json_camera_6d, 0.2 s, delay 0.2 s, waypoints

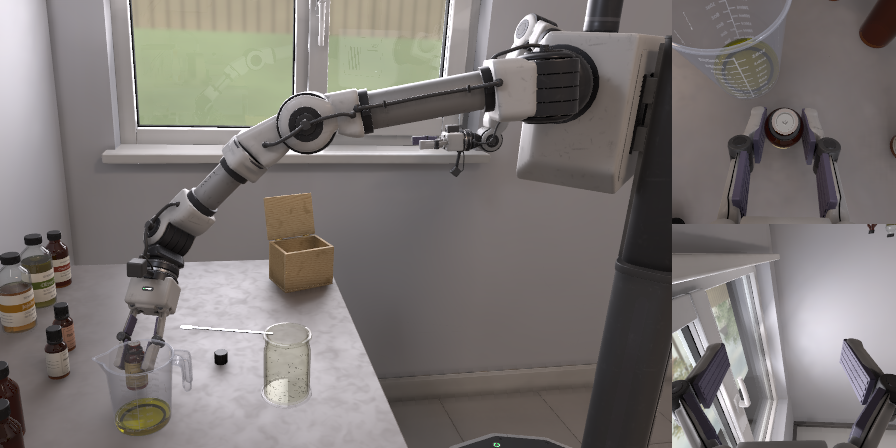R 233 -238 1723, -100 6 -6, 7 25 -97, 96. L -314 213 920, -12 89 -45, -99 -7 11, 31. Camera 1311, 4 -95 -31
{"right": {"position": [0.233, -0.238, 1.723], "rotation": [0.039, 0.967, 0.252, 0.071, 0.249, -0.966], "gripper": 0.096}, "left": {"position": [-0.314, 0.213, 0.920], "rotation": [-0.065, -0.457, -0.887, -0.991, -0.074, 0.111], "gripper": 0.031}}

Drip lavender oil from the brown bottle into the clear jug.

{"right": {"position": [0.233, -0.238, 1.723], "rotation": [0.038, 0.967, 0.252, 0.071, 0.249, -0.966], "gripper": 0.096}, "left": {"position": [-0.309, 0.099, 0.882], "rotation": [-0.063, -0.455, -0.888, -0.991, -0.076, 0.109], "gripper": 0.000}}
